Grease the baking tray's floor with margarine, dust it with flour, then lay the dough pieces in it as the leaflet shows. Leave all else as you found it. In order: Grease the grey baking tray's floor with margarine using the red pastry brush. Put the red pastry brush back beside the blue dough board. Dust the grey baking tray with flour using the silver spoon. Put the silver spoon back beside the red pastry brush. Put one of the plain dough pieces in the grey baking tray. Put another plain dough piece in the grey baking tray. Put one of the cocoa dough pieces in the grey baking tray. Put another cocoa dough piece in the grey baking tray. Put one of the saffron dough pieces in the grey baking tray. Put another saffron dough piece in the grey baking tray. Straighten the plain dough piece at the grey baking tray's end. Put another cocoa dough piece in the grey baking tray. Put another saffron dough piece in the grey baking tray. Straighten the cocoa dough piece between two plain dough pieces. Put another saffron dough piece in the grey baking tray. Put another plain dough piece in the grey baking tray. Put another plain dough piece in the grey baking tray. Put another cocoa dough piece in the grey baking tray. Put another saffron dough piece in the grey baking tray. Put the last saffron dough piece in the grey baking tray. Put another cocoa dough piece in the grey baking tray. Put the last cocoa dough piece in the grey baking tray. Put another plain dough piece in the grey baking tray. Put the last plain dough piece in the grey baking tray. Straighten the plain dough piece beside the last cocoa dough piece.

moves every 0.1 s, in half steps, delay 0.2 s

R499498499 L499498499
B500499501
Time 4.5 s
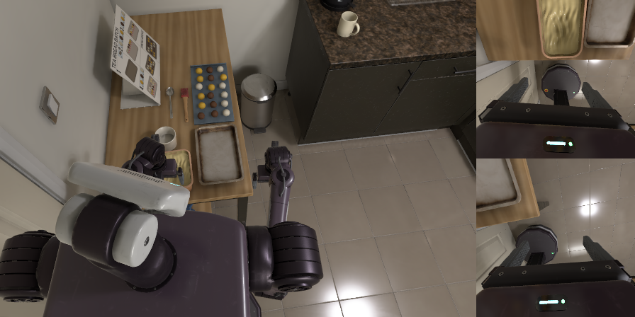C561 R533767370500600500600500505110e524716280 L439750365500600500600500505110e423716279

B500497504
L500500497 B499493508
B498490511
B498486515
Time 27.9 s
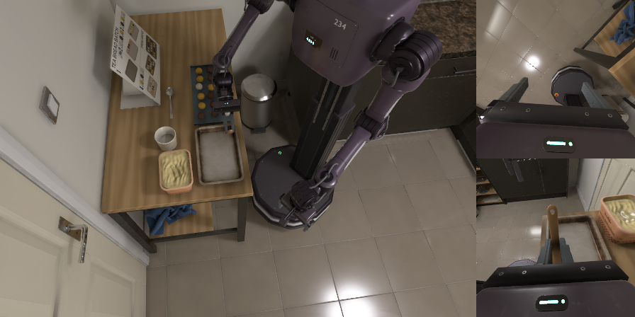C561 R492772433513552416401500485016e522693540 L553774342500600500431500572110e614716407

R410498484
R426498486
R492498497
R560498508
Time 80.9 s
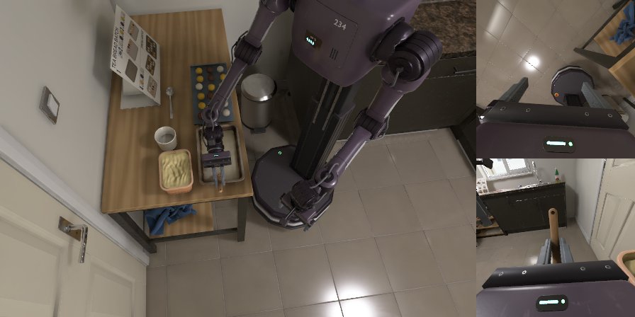C561 R485776373514523404401504486016e511712488 L553774343500600500431500572110e615716408

R503456524501502501500e526506547
R508446530507508510500e549510564
R512446532510516518500e563506567
R510462532512522522500e566502562
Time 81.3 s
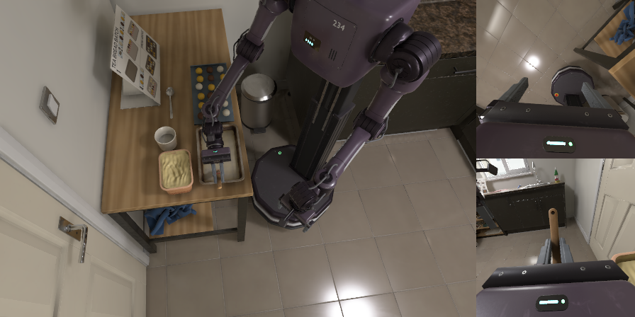C561 R485771376513525404401503488016e514713493 L553774342501600500431500572110e615716407

R508480530513524523500
R507492532514524522500
R504496534514524522500
R504498537516524524500
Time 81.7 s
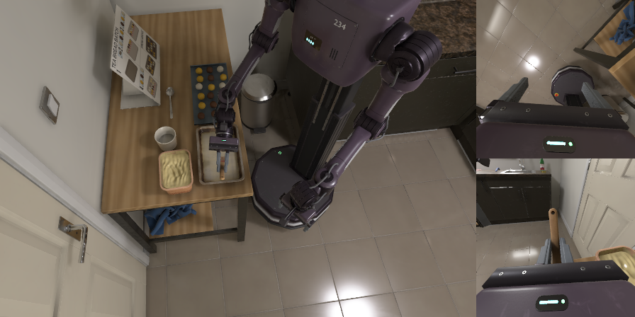C561 R487764383492535407401487503016e528713507 L553774342500600500431500572110e615716408

R502500538519524524500
R496502541520524520500
R489504545523524517500
R482506546526520514500
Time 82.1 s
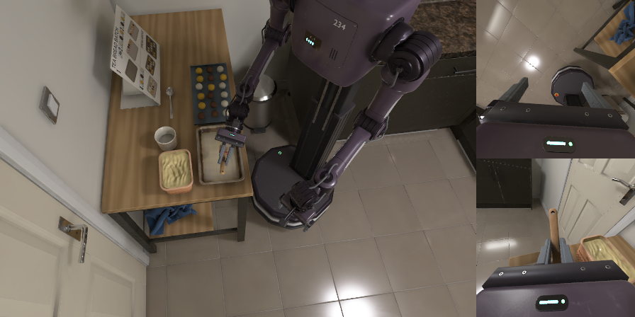C561 R487764392469544416407469518016e541711514 L553774342501600500431500572110e615716407

R478506547529518511500
R472510549532518506500
R470512551533516500500
R468514551534514496500
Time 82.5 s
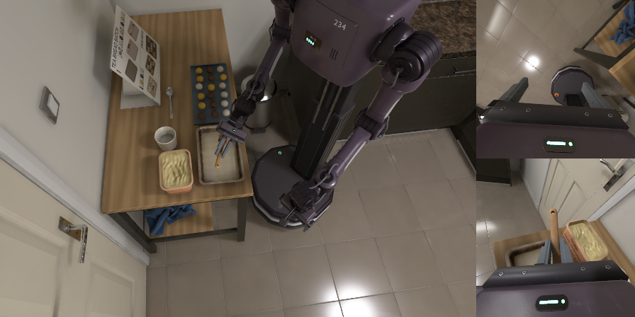C561 R483765402453556432413456524016e548709517 L553774342501600500431500572110e615716407

R465516550534512493500
R466518549533508489500
R465518550533508486500
R466518555533508483500
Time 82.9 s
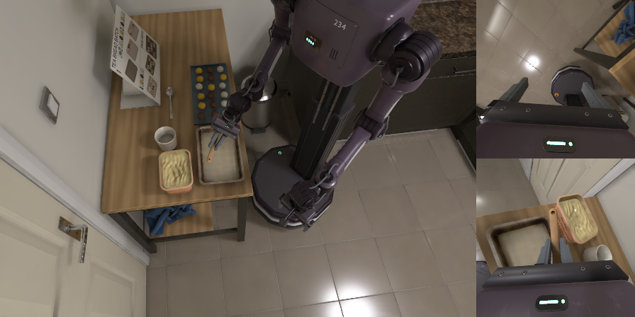C561 R475769413450573454414454520016e548710515 L553774342501600500431500572110e615716407

R469516555529504485500
R480510534519502491500
R495502512
R501498501
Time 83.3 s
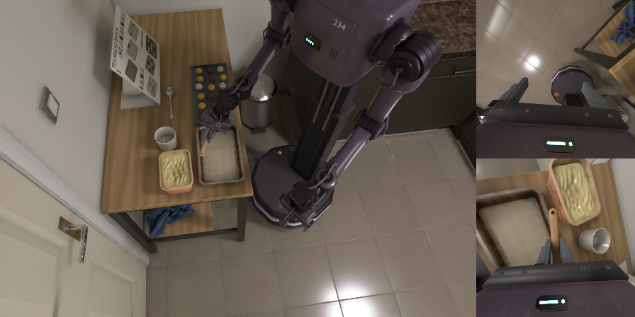C561 R468773425457587474410460514016e542712512 L553774342501600500431500572110e615716407

hold
R503498497497500500500
R508492488486500505500
R516484475473498508500e544494504
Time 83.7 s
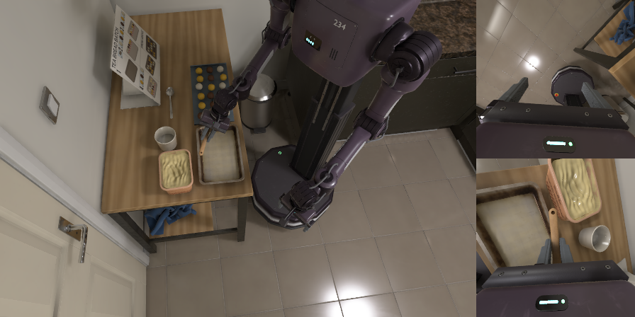C561 R468773425458587476409460514016e541712512 L553774342501600500431500572110e615716407

R519484470468500512500e545492505
R518486463468500515500e531492505
R504486456467498514500
R490484450467496508500
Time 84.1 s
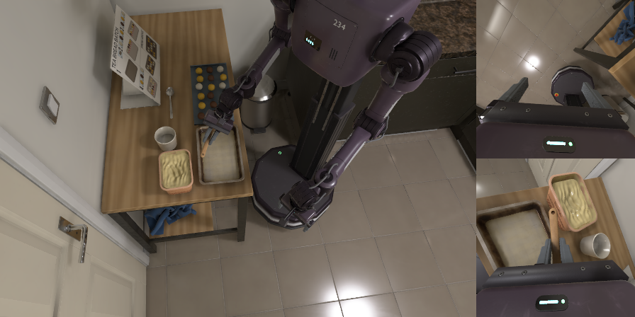C561 R470771419452578459412457522016e548711513 L553774342501600500431500572110e615716407

R475480445464494502500
R459476443465492497500
R449474441468490494500
R442472442468488491500
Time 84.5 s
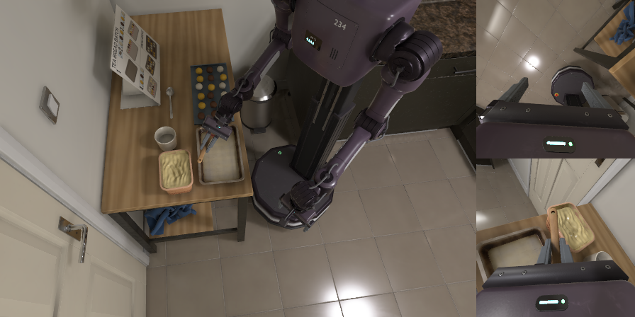C561 R467767407450562439414460530016e549711511 L553774342501600500431500572110e615716407

R438470443468486491500
R436470444469486490500
R439470444470486487500
R442468444470486487500
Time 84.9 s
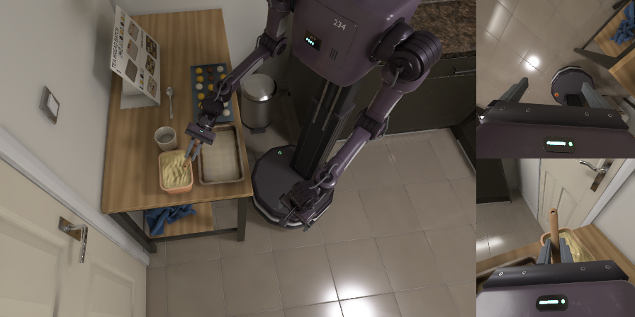C561 R453761394460547422409472530016e536715503 L553774342501600500431500572110e615716407

R448466445471488489500
R455468444471486486500
R462478446473486484500
R470490452477488486500
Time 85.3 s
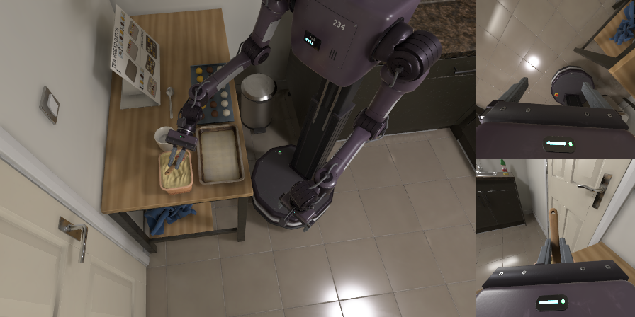C561 R441755380472531409404489525016e519714492 L553774342501600500431500572110e615716407

R485518471488492492500
R496540493496498498500
R503540503
R504526502
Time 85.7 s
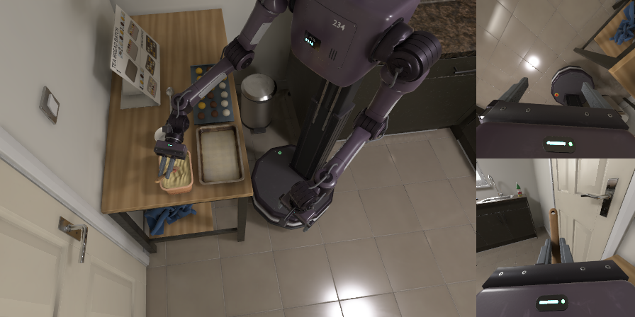C561 R435757372482519404402500518016e503708479 L553774342501600500431500572110e615716408

R504512502
hold
hold
hold
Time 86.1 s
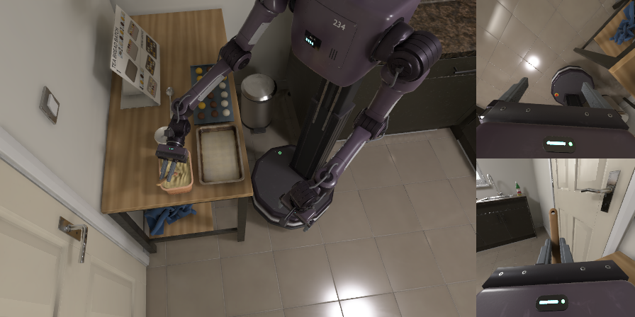C561 R435761372481519404402500519016e500706476 L553774342501600500431500572110e615716408

hold
R504498504
R504482504
R508462503501498499500
R535446506503492503500
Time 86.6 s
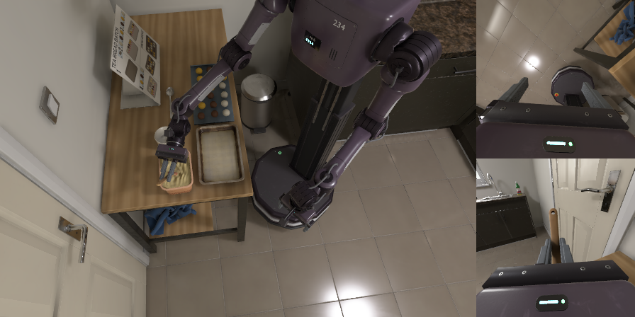C561 R435761372481519404402500519016e500706476 L553774342501600500431500572110e615716408

R566450511504488504500
R590476516504482504500
R602500518505478503500e537514532
R605518521506474497500e526510525
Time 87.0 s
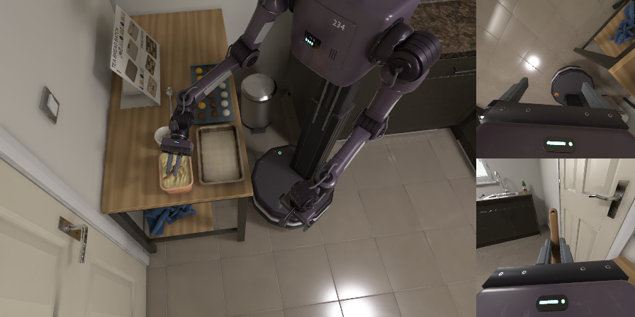C561 R445752373487522403401498512016e508711484 L553774342501600500431500572110e615716408

R605526521503472492500
R605526524500472492500
R602526524500474494500
R585544520500478497500
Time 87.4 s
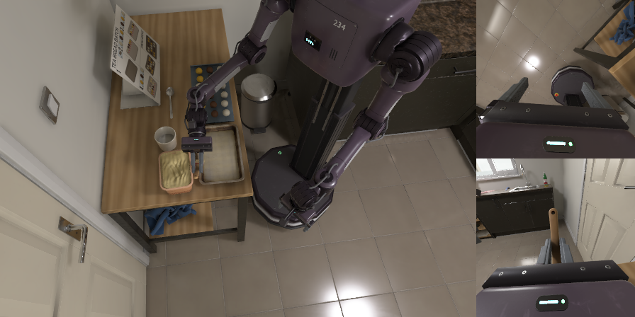C561 R468756378507525403400500493016e515713491 L553774342501600500431500572110e615716408

R564558515499484499500
R534540507
R510514502500498500500
hold
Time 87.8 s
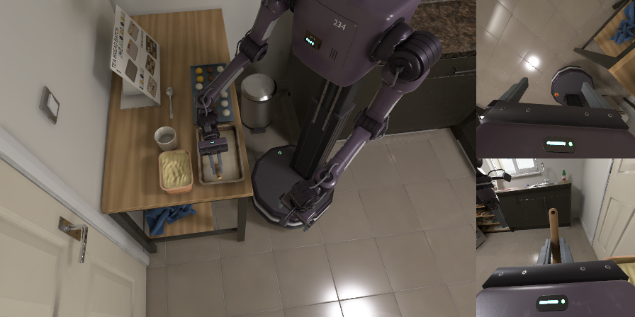C561 R485766382522524405402503478016e517713494 L553774342501600500431500572110e615716408

hold
R499528501
R494556500
R494546500497500500500
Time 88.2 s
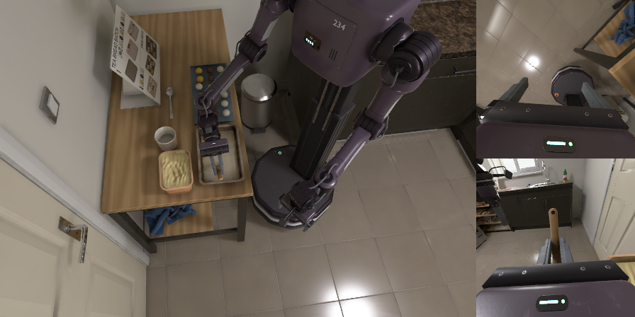C561 R485768382522524406402502478016e516713494 L553774342501600500431500572110e615716408

R497524500
R489510497
R476500494
R469498493
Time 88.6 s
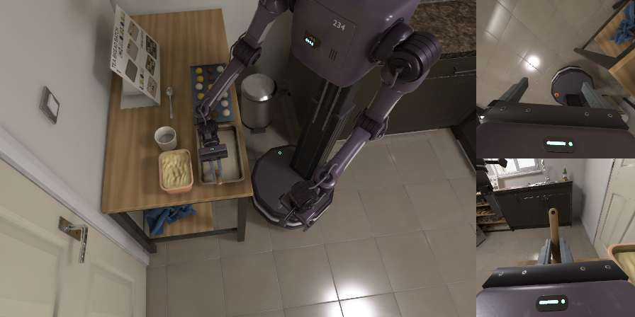C561 R483777381522523405403503478016e510712487 L553774342501600500431500572110e615716407

R472498490
R495498494499500499500
R524498500
R540498502
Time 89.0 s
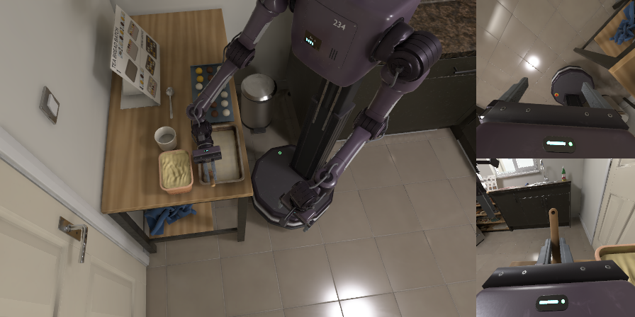C561 R477777379522523405402502478016e504709481 L553774342501600500431500572110e615716408

R537496499497500500500
R509496495
R481498490
R468498488
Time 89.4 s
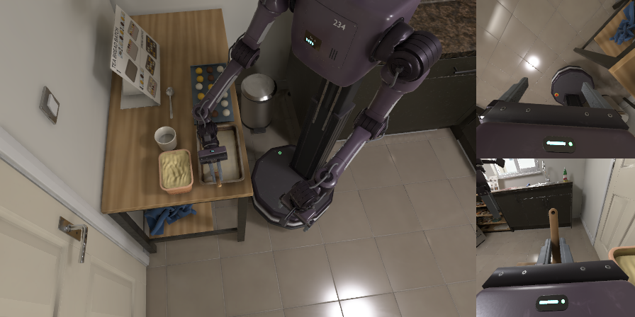C561 R484777379522522405403502478016e509711484 L553774343500600500431500572110e615716408

R471498489
R498498489
R528496486497500500500
R542496487
